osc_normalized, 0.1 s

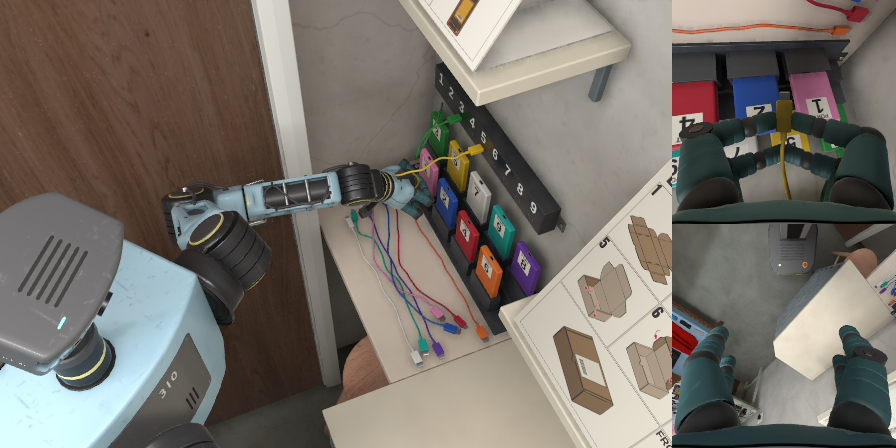R 330 -80 565, 0 0 -100, 0 100 0, 112, tips 19 -66 131, 19 66 131, -19 66 131, -19 -66 131. L 157 718 147, 30 71 -64, -83 53 19, 6, tips 19 11 107, 19 -11 108, -19 -5 107, -19 5 107. Base. Camera 502 -124 1240, -34 50 -80, 87 49 -6

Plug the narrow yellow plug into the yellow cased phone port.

[0.000, -0.002, 0.000, 0.000, 0.000, 0.000, -1.00, 0.000, 0.000, 0.000, 0.000, 0.000, 0.000, 0.000, 0.000, 0.000, 0.000, 0.000, 0.000, 0.045, 0.086, 0.117, 0.063, -0.132, -0.065, 1.00, 0.000, 0.000, 0.000, 0.000, 0.000, 0.000, 0.000, 0.000, 0.000, 0.000, 0.000, 0.000, 0.000, 0.000, 0.000]
